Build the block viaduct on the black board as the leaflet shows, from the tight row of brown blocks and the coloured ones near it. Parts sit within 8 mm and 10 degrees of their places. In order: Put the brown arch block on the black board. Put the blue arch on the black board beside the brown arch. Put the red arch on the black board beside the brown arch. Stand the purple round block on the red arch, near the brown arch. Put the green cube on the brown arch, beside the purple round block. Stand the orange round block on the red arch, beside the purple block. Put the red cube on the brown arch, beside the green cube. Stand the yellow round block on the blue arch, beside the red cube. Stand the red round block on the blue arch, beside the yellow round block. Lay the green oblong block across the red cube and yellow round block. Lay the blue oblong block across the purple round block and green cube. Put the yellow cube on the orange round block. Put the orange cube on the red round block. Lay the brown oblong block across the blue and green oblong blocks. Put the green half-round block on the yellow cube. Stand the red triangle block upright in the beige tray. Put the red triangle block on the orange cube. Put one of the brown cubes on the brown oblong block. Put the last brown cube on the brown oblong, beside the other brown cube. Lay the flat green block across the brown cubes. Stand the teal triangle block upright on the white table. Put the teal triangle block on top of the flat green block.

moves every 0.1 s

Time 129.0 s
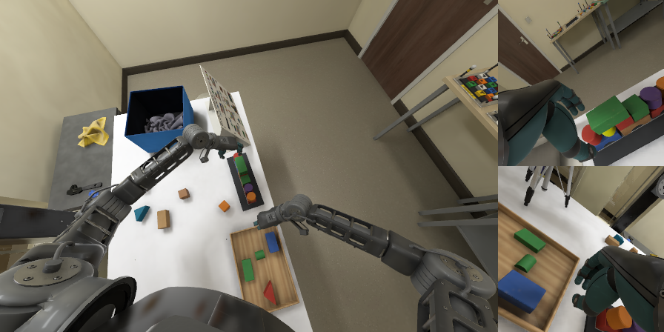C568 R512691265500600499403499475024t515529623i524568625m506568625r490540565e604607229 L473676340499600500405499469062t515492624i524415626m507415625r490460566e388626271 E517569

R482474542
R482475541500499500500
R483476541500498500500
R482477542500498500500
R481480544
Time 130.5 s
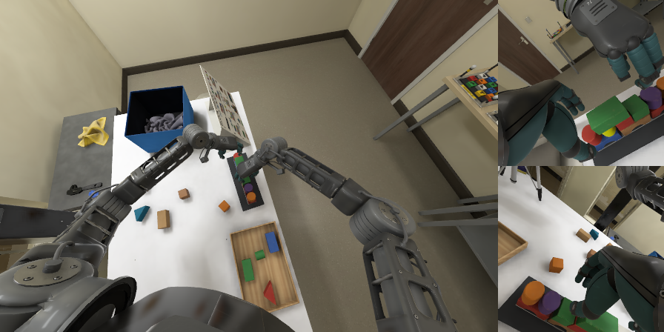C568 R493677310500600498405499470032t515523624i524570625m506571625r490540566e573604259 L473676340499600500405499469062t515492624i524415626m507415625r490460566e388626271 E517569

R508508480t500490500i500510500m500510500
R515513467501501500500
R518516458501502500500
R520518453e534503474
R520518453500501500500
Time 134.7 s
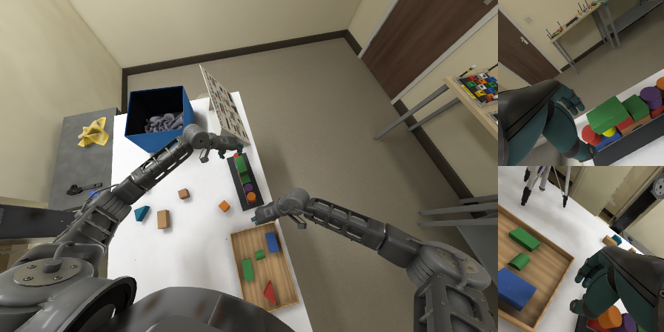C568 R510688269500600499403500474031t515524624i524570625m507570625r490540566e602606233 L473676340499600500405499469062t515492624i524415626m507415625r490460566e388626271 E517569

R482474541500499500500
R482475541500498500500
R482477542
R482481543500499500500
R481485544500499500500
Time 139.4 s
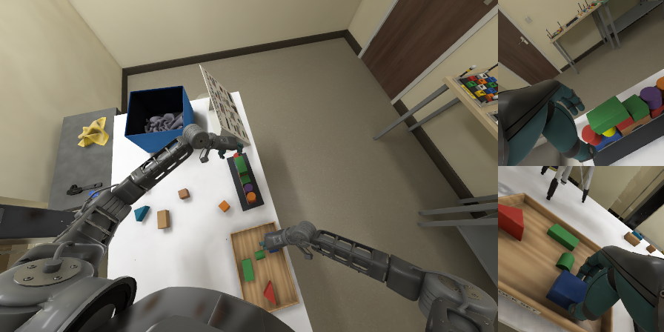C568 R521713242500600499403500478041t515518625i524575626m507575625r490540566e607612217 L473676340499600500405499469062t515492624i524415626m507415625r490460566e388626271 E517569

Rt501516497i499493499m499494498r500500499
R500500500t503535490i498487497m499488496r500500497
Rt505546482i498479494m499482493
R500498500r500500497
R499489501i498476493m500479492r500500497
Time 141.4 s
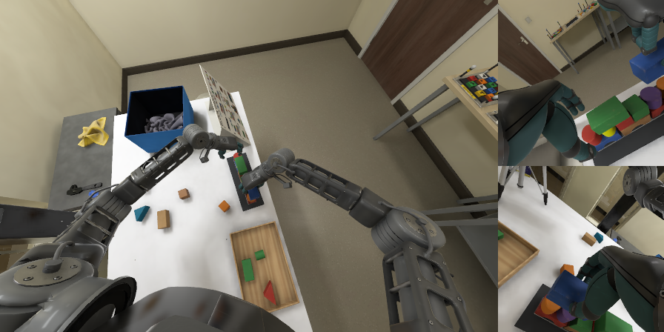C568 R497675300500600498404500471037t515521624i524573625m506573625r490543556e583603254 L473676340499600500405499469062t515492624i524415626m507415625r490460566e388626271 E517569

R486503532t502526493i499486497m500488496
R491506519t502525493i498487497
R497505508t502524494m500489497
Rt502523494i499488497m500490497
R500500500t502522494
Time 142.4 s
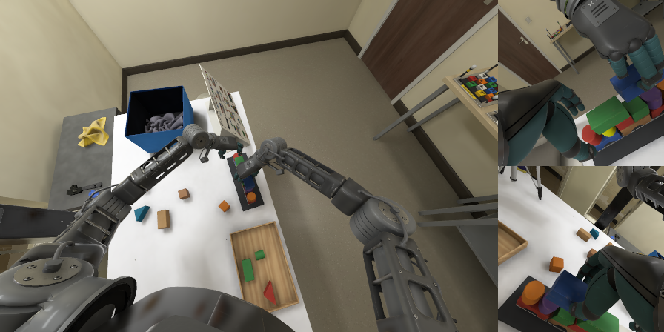C568 R493678310500600498405500470037t514520624i524573625m506573625r490543556e573604259 L473676340499600500405499469062t515492624i524415626m507415625r490460566e388626271 E517569

R497518498t503525493
R498521499
R500520501
R500514501
R499510501
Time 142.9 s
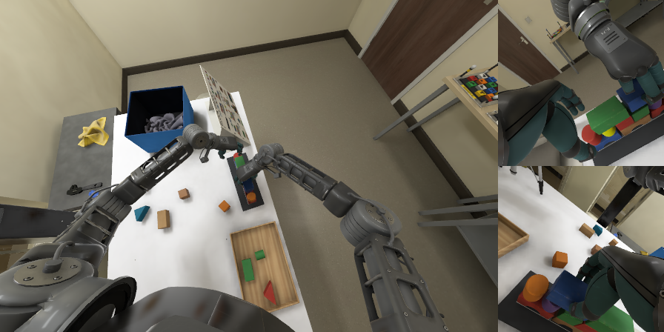C568 R492688310500600498405500470037t514520624i524573625m506573625r490543556e568608259 L473676340499600500405499469062t515492624i524415626m507415625r490460566e388626271 E517569

R499508502
R500505502
R500501501
Rt503526493
Ri499486497
hold
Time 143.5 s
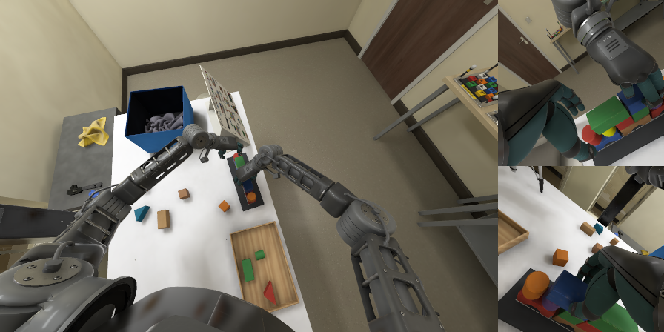C568 R492690311500600499405500470037t515521624i524573625m506573625r490543556e567609259 L473677340499600500405499469062t515492624i524415626m507415625r490460566e388626271 E517569

Rt501514498i499493499m500494499 L495501501
Rt499500500i499500500m500499500 L486504502502501500500
Rt500498500i500502500m500502500 L473508504503502500500
Rt500496500i500504500m500504500 L460511504504504501500
Rt500490500i500510500m500511500r500499502 L452513506506504501500
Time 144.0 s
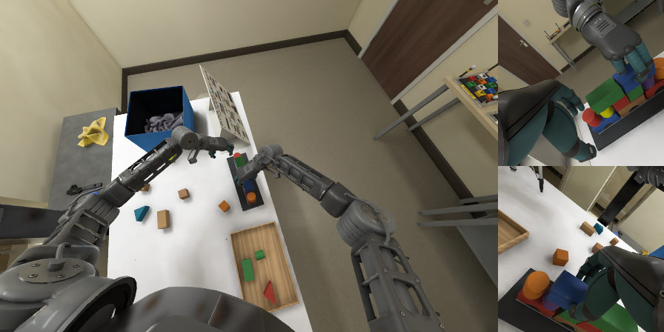C568 R492690311500600499405500470044t515517625i524576626m507576625r490543556e567609259 L459680342498600506404500473062t515492624i524415626m507415625r490460566e381623268 E517569

Rt500489500i500511500m500511500r500499505 L450514507506504501500
R500495498t500493500i500507500m500507500r500499505 L450514507506504501500
R501485496t501498500m500501500r500499506 L450514507506504502500
R503480486499500500500r500499505 L450514506506504502500
R506485468498500500500r500499504 L450514507506504501500
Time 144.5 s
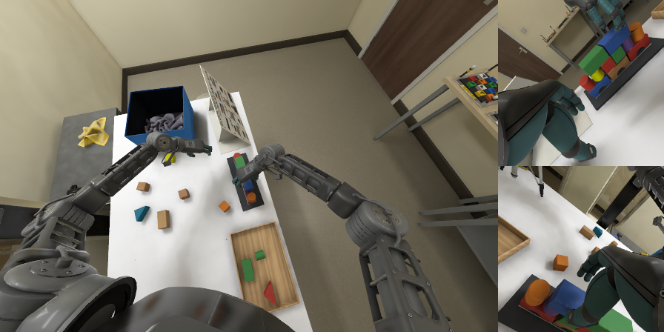C568 R493684306500600498405500470061t515508625i524585626m507584625r490541564e572607258 L431687347497598518402501481062t515492624i524415626m507415625r490460566e369616261 E517569

R509494456497500499500t500501500 L450515507506504501500
R509503452 L450515506506504502500
R508509457498500499500 L449514507506504502500
R506511464497500500500 L449514507506504502500
R505511469497500500500 L450514507506504502500
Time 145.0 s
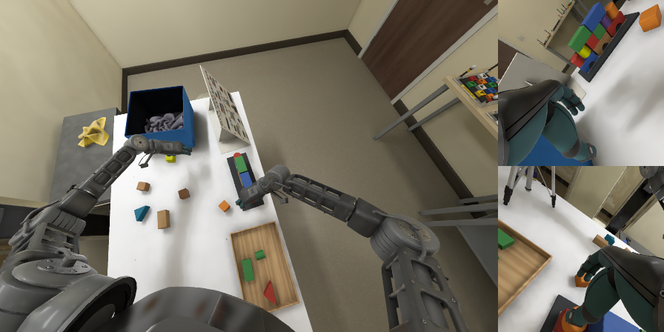C568 R497686283501600493405499470060t515509625i524585626m507584625r490541566e586608249 L404695351497596528401500489062t515492624i524415626m507415625r490460566e366614257 E517569

R506512471497500499500 L450514507506504502500
R506512471497500499500 L452514507506504501500
R505513471498500499500 L456514507506504501500
R506513472498500499500 L466514505505503502500
R506513472498500499500e508502490 L479514503
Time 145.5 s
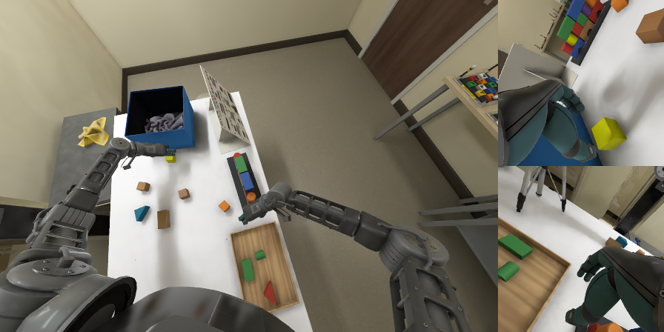C568 R500693267503599489404500470060t515509625i524585626m507584625r490541566e591611242 L381703354498593538400500495062t515492624i524415626m507415625r490460566e370617260 E517569

R505513471498500500500e508502490 L490511502
R506513472498500500500
R505513472498500499500 L499502500
R505514471498500499500
R505514472498500500500 L500500500
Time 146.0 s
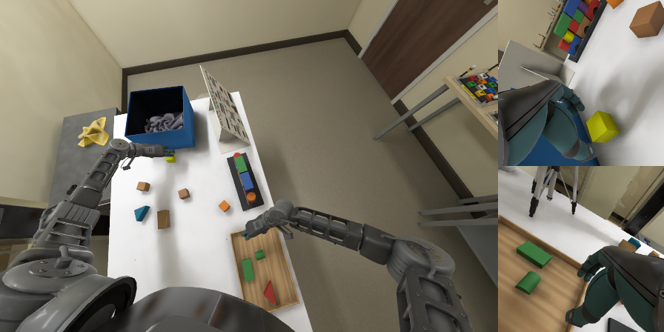C568 R502700251504599486404500470060t515509625i524585626m507584625r490541566e595613236 L379705355497593538400499495062t515492624i524415626m507415625r490460566e372618262 E517569

R506513471498500499500
R506513471498500499500
R505514471
R505513471498500500500
R505513471498500499500
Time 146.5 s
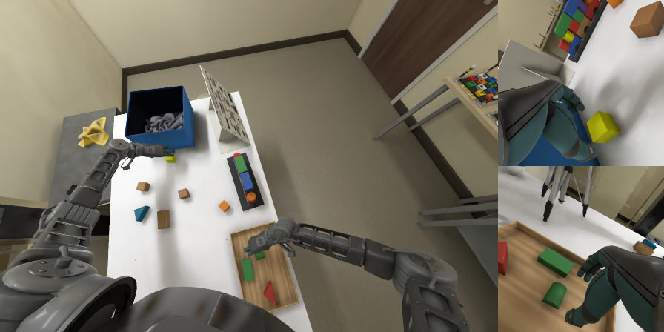C568 R505707234505598482404499471060t515509625i524585626m507584625r490541566e598616228 L379705355497593538400499495062t515492624i524415626m507415625r490460566e372618262 E517569

R505512476498500499500
R504508482
R503505490
R501502496
hold
hold
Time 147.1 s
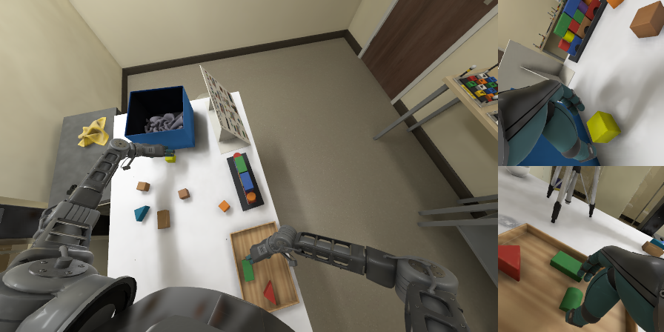C568 R507711228505598481404500471060t515509625i524585626m507584625r490541566e599617224 L379705355497593538400499495062t515492624i524415626m507415625r490460566e372618262 E517569

L502507500500502500500
R500500500 L503514500499504499500
L503518500
L502519500
L500518500
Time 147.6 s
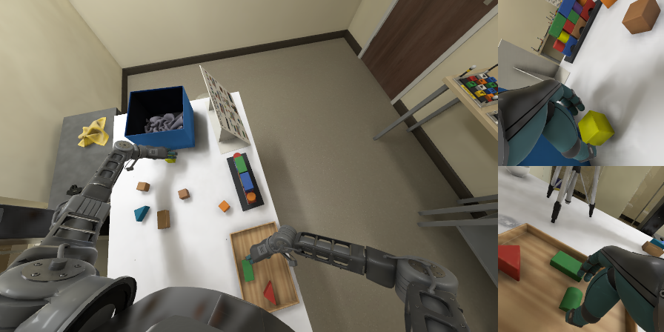C568 R507711228506598481404500471060t515509625i524585626m507584625r490541566e599617224 L380712355500593537400500499062t515492624i524415626m507415625r490460566e378621268 E517569

L500515500
L500508501
hold
hold
hold
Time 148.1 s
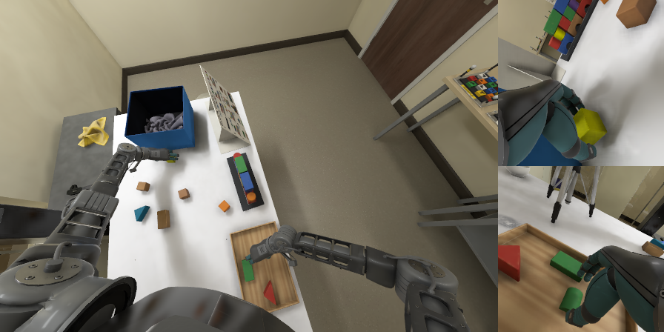C568 R507711228505598481404500471060t515509625i524585626m507584625r490541566e599617224 L380716355499593537400500499062t515492624i524415626m507415625r490460566e382622271 E517569

Lt500494500i500505500m500506500
Lt500488500i500511500m500512500
Li500511500m500512500
Lt500490500m500505500
Lt500497500i500506500m500505500
Lt501494499i500504499m500505499
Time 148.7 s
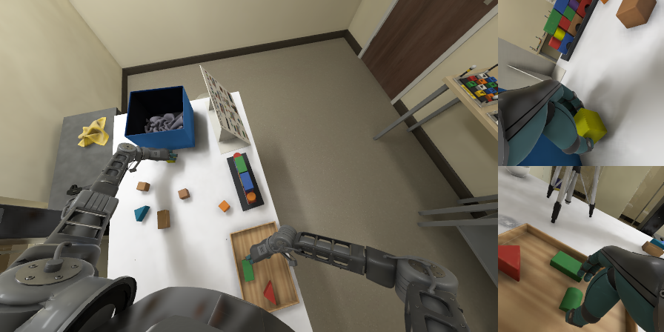C568 R507711228505598481404500471060t515509625i524585626m507584625r490541566e599617224 L380716355499593537400500499041t515481625i524426626m507426626r490460566e382621271 E517569

Lt502477494i499513497m499513496r500500498
Lt504460485i498519494m499519492r500500497
L500499500t504458484i498520494m499520492
L501490499i497522494m499521492r500500497
L505480497t504462485i497521494r500500497
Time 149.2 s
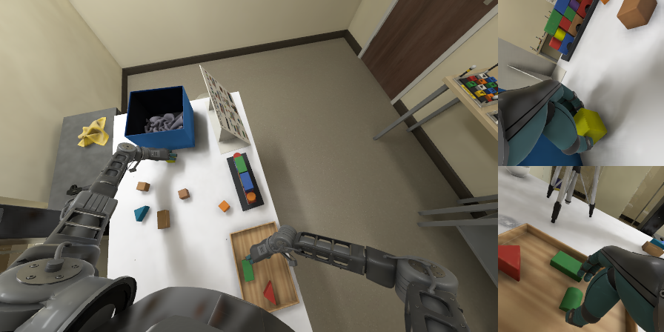C568 R507711228506598481404500471060t515509625i524585626m507584625r490541566e599617224 L381714355499593537400500499037t515479624i524428625m506428625r490460562e380621269 E517569

L516477491500499500500t503466489i498518496m499518494
L529478485500498500500t502473492i499515496m500515495r500500497e473493464
L538481480500497500500t502480495i499512498m500511497e475490466
L542484478500497499500t501484497i499509499m500509498r500499497e480490471
L544485478500497499500t501488498i499507499m500507498
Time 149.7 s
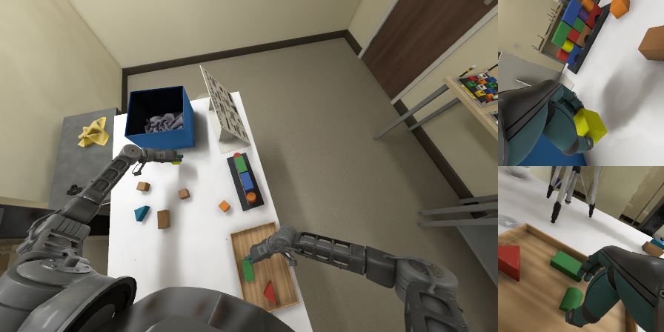C568 R507711228505598481404499471060t515509625i524585626m507584625r490541566e599617224 L396704346497593537400499494038t515480624i524428626m506428625r490459558e367617252 E517569

L544485477500497499500r500499498
L544485478500497499500t501486497r500499499
L544486478500497499500t501480496i499509498m500509498r500499499
L543486478500497499500t502474493i499512497m499512496r500499499
L543486477499497499500t502471492i499514497m499514496
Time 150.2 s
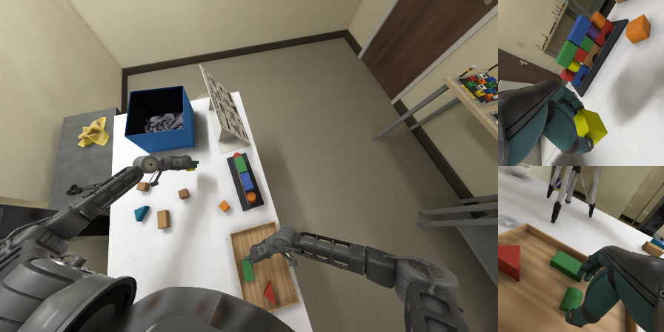C568 R507711228505598481404500471060t515509625i524585626m507584625r490541566e599617224 L420696334495593537401499488038t515481624i524428626m507428625r490458556e361612245 E517569

L543486477499497500500
L544485478t502473493i499513497m500513496e507512488
L544486478500498499500t502475494i499512497
L543486478500497499500t502477494i499511497m500511496
L542486478500496500500t502479496i499510498m499510497
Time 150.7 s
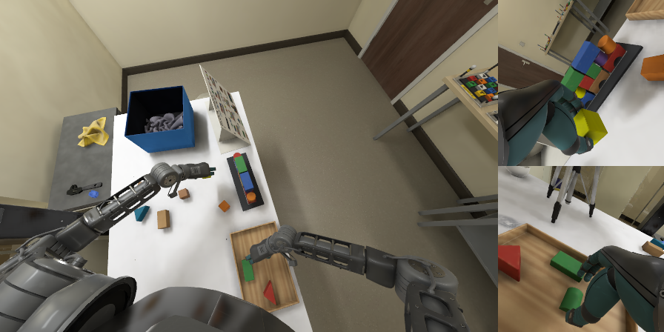C568 R507711227506598481404500471060t515509625i524585626m507584625r490541566e599617225 L444688321494593536401500483037t515481624i524429626m507428626r490457556e365618239 E517569

L543485478500497500500t502481496i499509498
L543485478500497500500m499509497e529527482
L543486479500497500500e533527482
L543487478500496500500
L543487478500496500500t502479495m500510497
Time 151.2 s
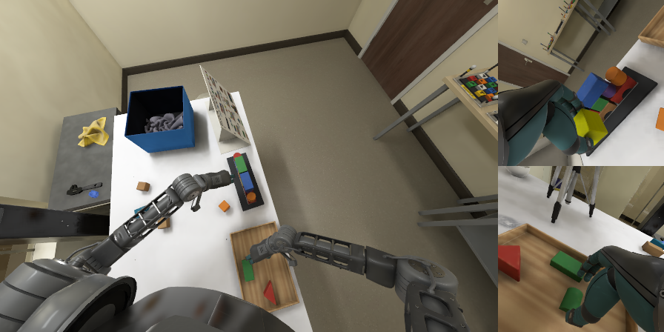C568 R507711227506598481404500471060t515509625i524585626m507584625r490541566e599617225 L465681310491593536403500477038t515481624i524428626m506428625r490457556e381633229 E517569

L544489478500497500500t502478495i498510498
L544491478500498500500t502477495
L543494478500497500500m499511496
L542498479500497500500i499511497
L533502483500498500500e531508487
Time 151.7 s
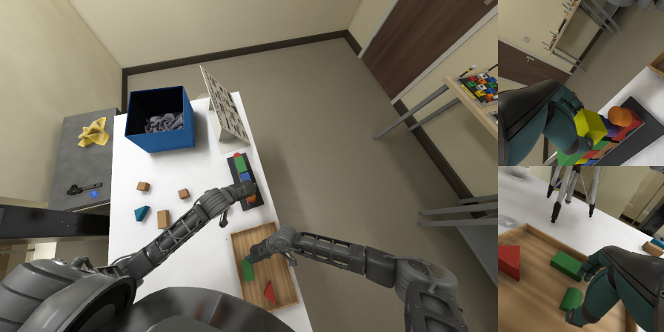C568 R507711227506598481404500471060t515509625i524585626m507584625r490541566e599617225 L491677297489593535404499470038t515481624i523428626m506428625r490457556e402642222 E517569

L521506489e520504490
L510505494t502474493i499512497m500512496
Lt502472492i499513497
Lm500513496
hold
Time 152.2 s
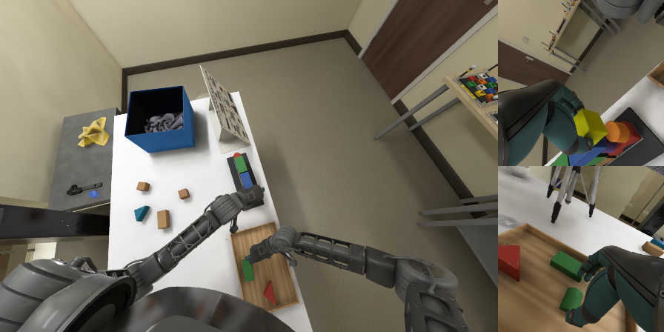C568 R507711228505598481404500471060t515509625i524585626m507584625r490541566e599617224 L497678293488593535405499470037t515481624i524428625m507428625r490457556e407643219 E517569

L500501500t502474493
L501507501
L502514502t501476494i498511497m499512496
L502520502t501478495i498510498m499511497
L501523502t501479495
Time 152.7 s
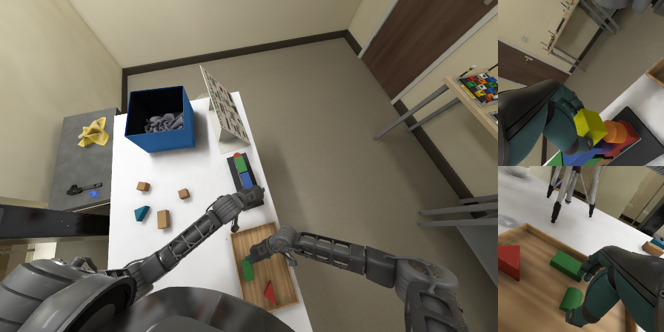C568 R507711228506598481404500471060t515509625i524585626m507584625r490541566e599617224 L497684294488593535405499470037t515481624i524428625m507428625r490457556e407643219 E517569

L500520501
L500514501
L499509501
L499507502t501477495i499511498m500512496
L500505502
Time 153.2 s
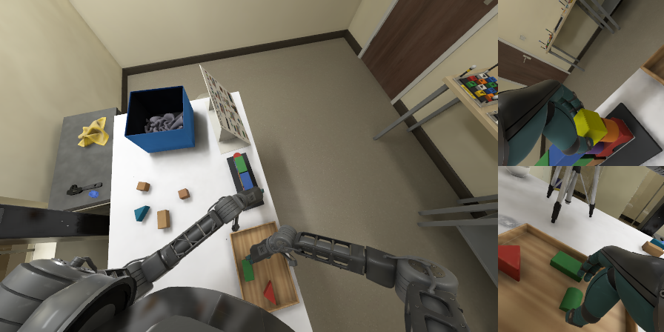C568 R507711228505598481404500471060t515509625i524585626m507584625r490541566e599617224 L497692295488593535405499470038t515480624i523428625m507428626r490457556e407643220 E517569

hold
hold
Lt502478495m499511496
Lt501482496i499509498m499509497
Lt500492499i500504499m500504499
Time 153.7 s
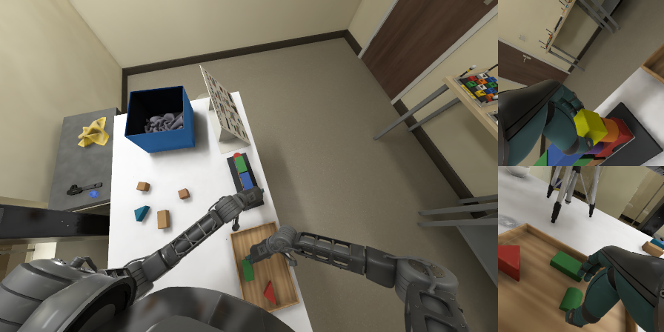C568 R507711228505598481404500471060t515509625i524585626m507584625r490541566e599617224 L497692295488593535405499470038t514481624i524428626m506428625r490457556e407643220 E517569

Lt500501500i500499500m500499500
Lt500503500i500497500m501497500
Lt500504500i500495500m500495500
Lt500511500i500487500m500487500r500501504
Lt501509500i500490500m499489500r500502506
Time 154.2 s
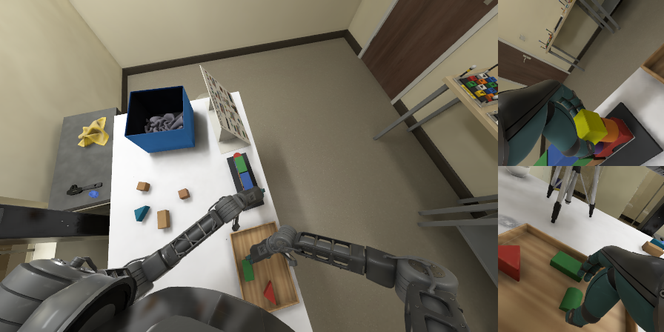C568 R507711228505598481404500471060t515509625i524585626m507584625r490541566e599617224 L497692295488593535405499470056t514489625i524419626m507419626r490458558e407643220 E517569

Lt501505500m500493500r500503507
Lm500499500r500501506
Lr500500504
Lr500500503
L500491499
